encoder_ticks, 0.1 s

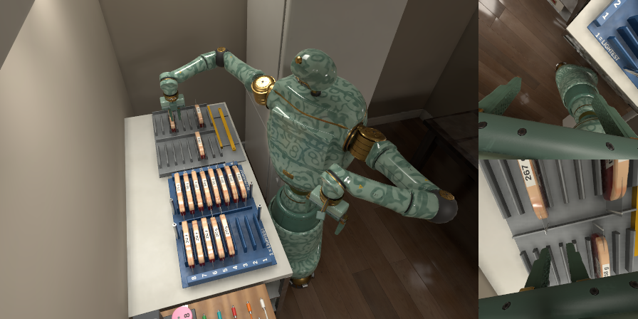R joints 77 104 -78 98 -117 101 -96, 294 -606 153, 0 0 -100, -86 51 0, 26. L joints 112 68 -90 131 145 -120 105, 343 276 245, 0 0 -100, 0 -100 0, 110. Torso joints 370. Base. Camera 940 475 1131, -49 -48 -72, -70 71 0
2920,3228,1166,3165,712,3196,958,26,3321,2820,1020,3540,3701,685,3241,110,370,0,0,2048

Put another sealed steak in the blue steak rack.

2924,3241,1151,3063,725,3190,846,26,3322,2820,1019,3540,3702,684,3242,110,370,0,0,2048
